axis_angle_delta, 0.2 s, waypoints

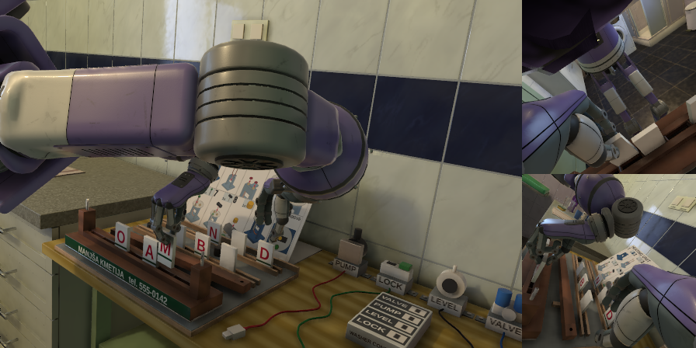R 516 -283 189, 16 26 -95, 47 83 31, 35, tips 15 22 124, 24 72 125, 6 72 125, -10 40 66. L 424 -100 133, -3 3 -100, 100 -3 -4, 3, tips 15 -36 125, 24 -54 125, 6 -54 126, -10 -43 55. Base. Camera -95 -699 446, 79 58 -21, 61 -79 11

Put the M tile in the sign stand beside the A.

right position: 0.0 0.0 0.0; gripper: 3.5; thumb: 0.0 0.0 0.0; index: 0.0 0.0 0.0; middle: 0.0 0.0 0.0; ring: 0.0 0.0 0.0
left position: 0.1 0.0 -0.6; rotation: -0.72 -0.50 0.49 1.0; gripper: 0.0; thumb: 0.1 -1.6 -0.5; index: -0.2 0.8 -0.3; middle: 0.0 0.8 -0.4; ring: 0.0 0.0 0.0
base: 0.0 0.0 0.0
